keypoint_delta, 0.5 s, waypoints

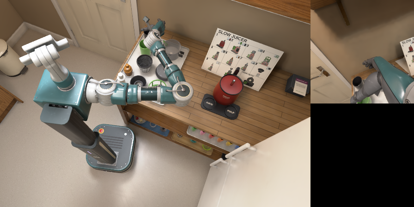R -25 994 912, -47 59 66, 82 0 58, 96, tips 15 -12 123, 21 106 124, 4 106 125, -13 107 122, -28 104 102. Base. Camera 2151, 0 92 39, 100 0 0

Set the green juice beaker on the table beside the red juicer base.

R500628500t500500500 B500500500
